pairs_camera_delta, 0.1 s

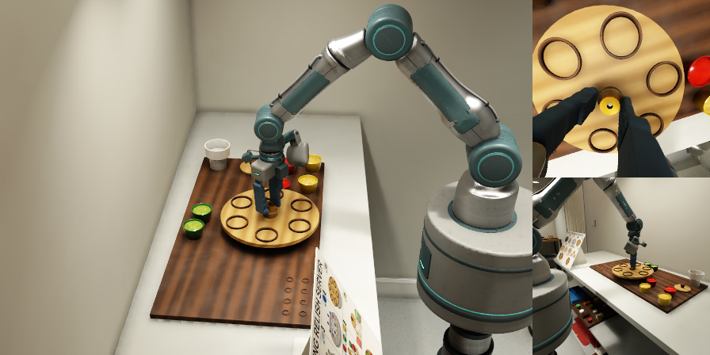R 21 67 1920, 5 83 56, 66 -45 60, 37. Base. Camera 2026, 0 -85 -53

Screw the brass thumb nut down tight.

position x=-4 y=-2 z=+3 rotation rx=+0.2 ry=-15.9 rz=-9.5 | base forward=+0 left=+0 turn_left=+0.0
